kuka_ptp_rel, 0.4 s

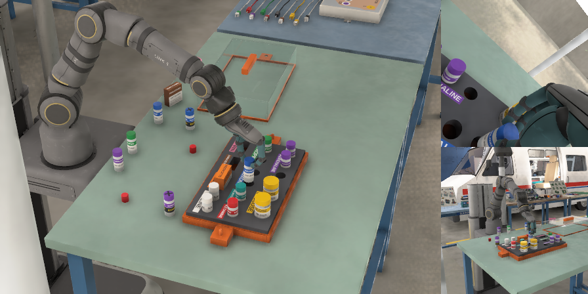R joints -21 21 -31 92 14 34 -4, 584 -36 100, 0 0 -100, 98 -17 0, 16, tips 13 22 104, 19 50 105, 3 51 105. Torso joints 465. Camera 1003 -1361 1120, -29 77 -58, 94 34 -1

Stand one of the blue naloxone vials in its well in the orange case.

PTP_REL {A1 0.44, A2 -0.08, A3 0.46, A4 0.52, A5 0.72, A6 -0.68, A7 -0.51}
GRIP(1.6)
